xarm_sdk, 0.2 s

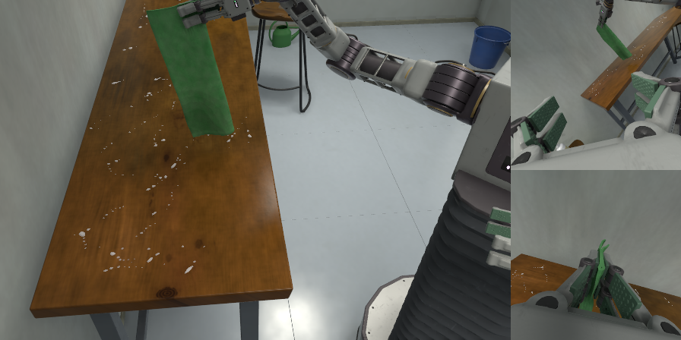R 378 -804 411, 69 -66 -31, -69 -72 -1, 5. L 415 -31 244, 25 -97 -7, -91 -21 -37, 112. Camera 1063 -24 854, -57 -47 -68, -64 77 0
right.set_servo_cartesian([377.6, -804.0, 410.7, -178.3, -72.1, -45.4])
right.set_gripper_position(38)
left.set_servo_cartesian([415.2, -30.9, 243.5, -101.1, -68.1, -155.2])
left.set_gripper_position(850)

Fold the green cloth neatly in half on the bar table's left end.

right.set_servo_cartesian([364.1, -798.4, 410.6, -179.9, -71.9, -44.8])
right.set_gripper_position(50)
left.set_servo_cartesian([415.9, -31.1, 243.3, -101.0, -68.1, -155.3])
